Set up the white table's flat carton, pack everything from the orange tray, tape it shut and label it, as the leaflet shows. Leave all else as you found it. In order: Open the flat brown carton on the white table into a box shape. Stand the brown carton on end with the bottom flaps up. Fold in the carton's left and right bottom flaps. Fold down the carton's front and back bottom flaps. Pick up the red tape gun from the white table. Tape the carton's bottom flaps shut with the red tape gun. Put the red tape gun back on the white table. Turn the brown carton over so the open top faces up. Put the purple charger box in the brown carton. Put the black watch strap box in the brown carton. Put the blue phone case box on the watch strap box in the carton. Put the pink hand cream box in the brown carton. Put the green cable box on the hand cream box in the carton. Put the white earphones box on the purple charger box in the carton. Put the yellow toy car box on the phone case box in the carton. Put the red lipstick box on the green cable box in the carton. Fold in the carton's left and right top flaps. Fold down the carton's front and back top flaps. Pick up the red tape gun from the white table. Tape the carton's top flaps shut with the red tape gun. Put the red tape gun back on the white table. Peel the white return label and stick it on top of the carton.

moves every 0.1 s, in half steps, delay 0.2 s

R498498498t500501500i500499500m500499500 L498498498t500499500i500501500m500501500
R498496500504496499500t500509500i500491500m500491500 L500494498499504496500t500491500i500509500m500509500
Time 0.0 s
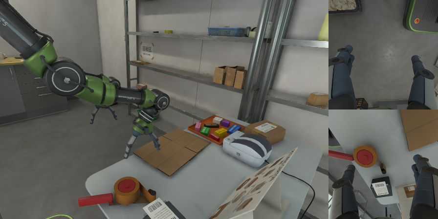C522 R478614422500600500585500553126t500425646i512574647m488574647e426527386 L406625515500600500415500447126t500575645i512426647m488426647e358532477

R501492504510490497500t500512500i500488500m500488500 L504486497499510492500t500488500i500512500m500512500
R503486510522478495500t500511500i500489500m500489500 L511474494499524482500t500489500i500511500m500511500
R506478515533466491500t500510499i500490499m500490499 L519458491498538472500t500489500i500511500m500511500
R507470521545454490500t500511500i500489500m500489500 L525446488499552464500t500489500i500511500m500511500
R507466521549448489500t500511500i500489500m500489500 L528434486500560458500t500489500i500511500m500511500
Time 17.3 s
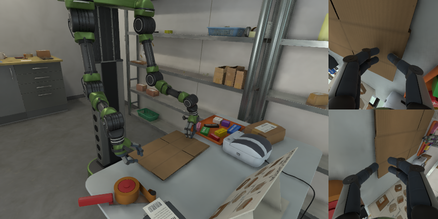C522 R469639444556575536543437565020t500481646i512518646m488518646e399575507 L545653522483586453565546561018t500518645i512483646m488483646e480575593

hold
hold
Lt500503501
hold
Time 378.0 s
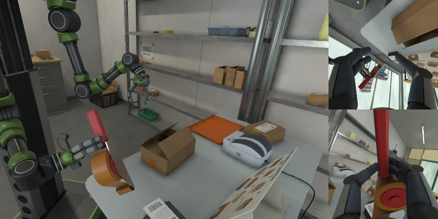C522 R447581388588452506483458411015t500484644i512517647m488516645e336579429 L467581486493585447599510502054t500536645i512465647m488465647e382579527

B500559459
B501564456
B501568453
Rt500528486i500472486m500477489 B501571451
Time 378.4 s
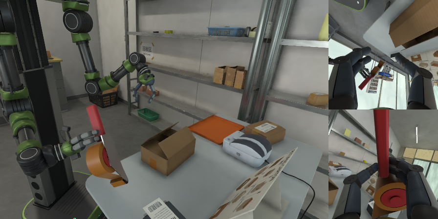C522 R441581399588452495473458413015t500484644i512517647m488516645e336579453 L472581495487585449599510490054t500536645i512465647m488465647e392579545

B501573449
B501575448
B501576448
B501576448
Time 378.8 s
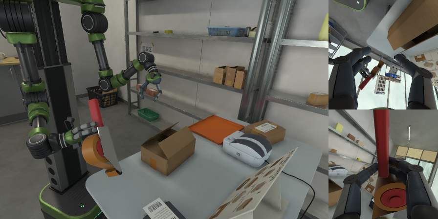C522 R435581414586452483461458418015t500484645i512517646m488515645e339579482 L480581504479585451597510476054t500536645i512465647m488465647e408579565

B502576448
B502575448
B501573449
B501571451
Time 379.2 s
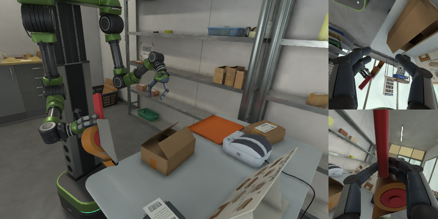C522 R432581431583452470449458425015t500484645i512517646m488515645e347579512 L489581513472585455592510462054t500536645i512465647m488465647e428579584

B501568453
B501565455
B500560458
B500555462
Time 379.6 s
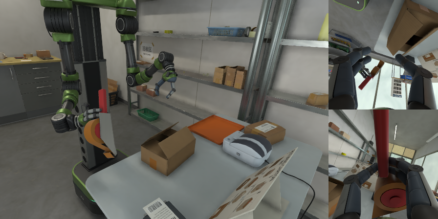C522 R431581444578452460440458432015t500484645i512517646m488515645e355579532 L498581519467585458587510451054t500536645i512465647m488465647e443579595

B500550466
B500544470
B499538474
B499531478
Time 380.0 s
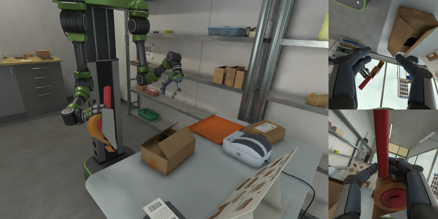C522 R432581456574452452433458439015t500484645i512517646m488515645e366579552 L506581523462585462581510442054t500536645i512465647m488465647e460579605

B499525482
B500518487
B500511493
hold
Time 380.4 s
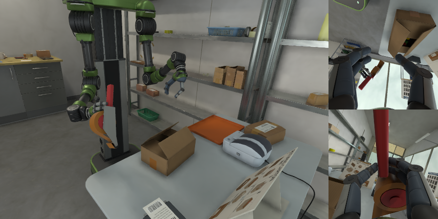C522 R432581463570452447429458443015t500484645i512517646m488515645e374579565 L511581525460584465577510437054t500536645i512465647m488465647e472579610

hold
hold
hold
hold
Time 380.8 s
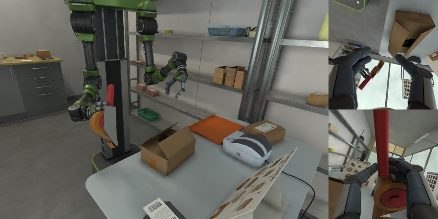C522 R432581463570452447429458443015t500484645i512517646m488515645e375579566 L511581525460585465577510437054t500536645i512465647m488465647e473579611

hold
hold
hold
hold
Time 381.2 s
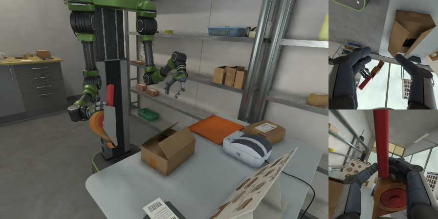C522 R432581463570452447429458443015t500484645i512517646m488515645e375579566 L511581525460585465577510437054t500536645i512465647m488465647e473579611

R498500502 L498500502
R498510502e500514498 L498512502e500514500
R500526502e500530498 L498528502e500530500
R500542502e500546498 L498546502e500546500
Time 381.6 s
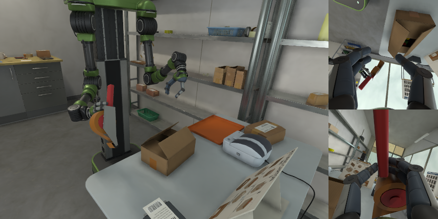C522 R432582463570452447429458443015t500484645i512517646m488515645e375580566 L511581525460585465577510437054t500536645i512465647m488465647e473579611

R500550502e500554498 L500552502e502554498
R500546502e500552500 L500548502e502550498
R500530502e500536500 L500532502e502536498
hold
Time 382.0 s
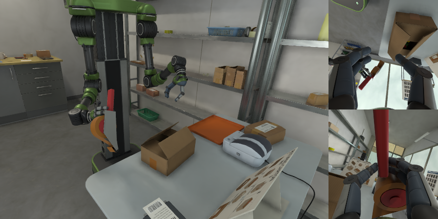C522 R432588463570452447429458443015t500484645i512517646m488515645e375585566 L511588525460585465577510437054t500536645i512465647m488465647e473584611

hold
R498498502
hold
hold
L498498502
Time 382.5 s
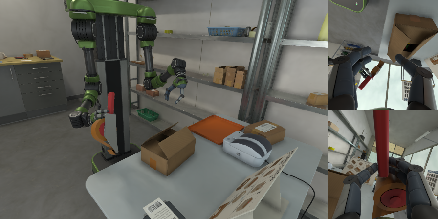C522 R432591463570452447429458443015t500484645i512517646m488515645e375589566 L511591525460585465577510437054t500536645i512465647m488465647e473589611

L498498502
R512496498500500502500 L501502494
R527494492505500503500 L507510481
R558492482511498507500 L518522453
R589488469518498512500 L530536427
R618486461522498515500 L539548402
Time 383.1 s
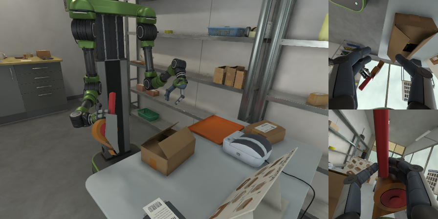C522 R436591462571455446429459442015t500484645i512517646m488515645e374590565 L512592522460585465577510437054t500536645i512465647m488465647e474588609

R633482455527498516500 L545554387
R641484454529496518500 L544556383
R643482452531496518500 L543552387
R641482452529496518500 L535544408
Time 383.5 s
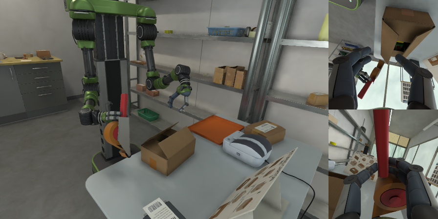C522 R452590455574467442433462437015t500483645i512517646m488515645e374590560 L518599508459585465576511436054t500536645i512465647m488465647e478586602

R635482455529498516500 L525532432
R612484464522498515500 L515518462
R585486474518498512500
R550490485 L501500496
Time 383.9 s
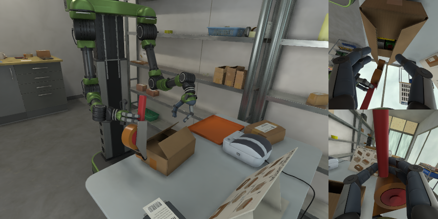C522 R477588447578485439438467429015t500483645i512517646m488515645e381589545 L524607492460585465576511436054t500536645i512465647m488465647e485582591

L500498500
hold
hold
hold
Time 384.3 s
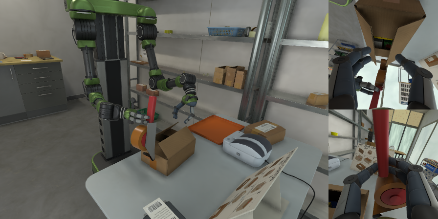C522 R483588445579490439439469427015t500483645i512516646m488515645e384589540 L524607492460585465577510437054t500536645i512465647m488465647e485581591

R500496502
Lt500502500i500497500m500497500
R500500502500500500500 L498500502t500506500i500493500m500493500
R501508504502500502500 L499504504i500494500
R501520504504500501500 L497510505498498500500
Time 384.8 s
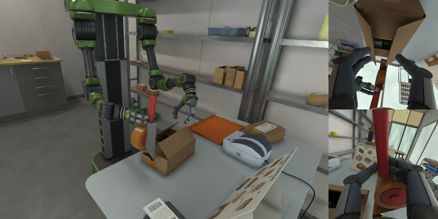C522 R483588445579490439439469427015t500483645i512516646m488515645e384589540 L524607492460585465577510437056t500537645i512464647m488464647e485581591

R501534506508500501500 L497516507
R501544508510500501500 L495520507498496498500
R503550510512500500500 L495524507t500497500i500502500m500503500
R501544508 L495530507t500495500i500505500m500505500
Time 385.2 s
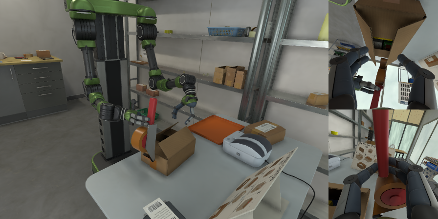C522 R484590445579492439439471426015t500483645i512516646m488515645e384589540 L524608492460584464577510437066t500542645i512459647m488459647e484582592

R501530506506500501500 L497538505t500495500
R501516504 L499548504t500499500i500501500m500501500
L498554502t500495500i500503500m500504500
L498558502500500502500t500499500i500501500m500501500
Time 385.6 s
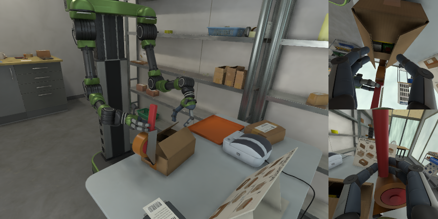C522 R484598446579496438439475424015t500483645i512516646m488515645e384589541 L523613493461584463578509438059t500538645i512463647m488462647e483583593

R498496502500500500500 L498558502t500496500i500504500m500503500
L498558502t500496499i500505499m500503499
L498556502
L499548504
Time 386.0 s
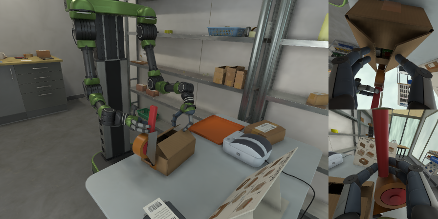C522 R484599446579497438440476424015t500483645i512516646m488515645e384589540 L523622492460584463578510438054t500535645i512464647m488465647e482583594

R500498500 L499536504m500502500
L499526504t500502501i500499501m500501500
Lt500503501
Lt500504501i500497501m500499500
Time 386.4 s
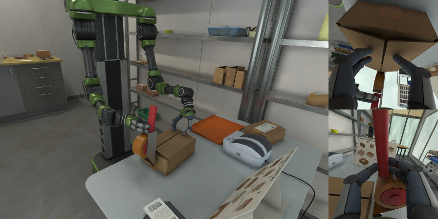C522 R484599446579497438440476424015t500483645i512516646m488515645e384589540 L523628492460584463578510438045t500530644i512469645m488467646e482583595

hold
Lt500505501
Li500496501
hold
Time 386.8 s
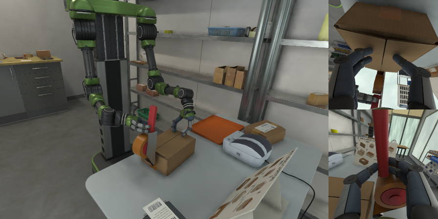C522 R484599446579497438440476424015t500483645i512516646m488515645e384589540 L523629492460584463578509438045t500531644i512470645m488467646e482583595

Lm500499501
hold
R500496500
Rt500528487i500472485m500478490
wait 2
L499508504
L499510504
L499512504
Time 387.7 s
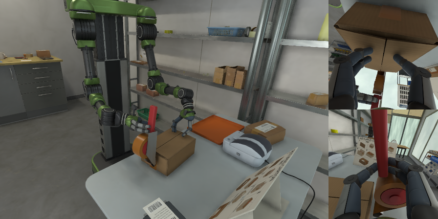C522 R484599446579497438440476424016t500483645i512516646m488515645e384589540 L523629492460584463578509438046t500531644i512470645m488466647e482583595

L499514504
hold
hold
hold
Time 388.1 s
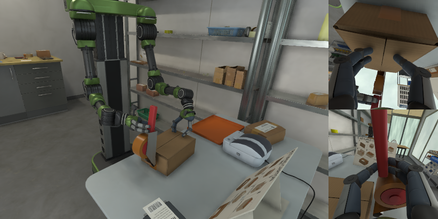C522 R484599446579497438440476424016t500483645i512516646m488515645e384589540 L523630492460584463578509438046t500531644i512470645m488466647e482583595

hold
Rt500529485i500473486 L497508505
hold
hold
L497510505
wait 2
R505500503504500497500 L499510504502498502500
R509500507507498493500
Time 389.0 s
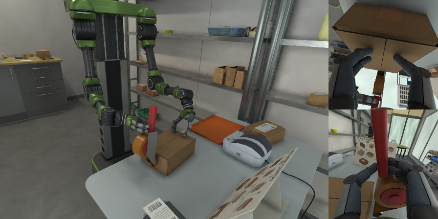C522 R484599446579497438440476424016t500483645i512516646m488515645e384589540 L523630492461584463578509438046t500531644i512470645m488466647e482584595

R512500510513498490500
R512498512514498488500
R512498514516500488500
R512496516518500485500
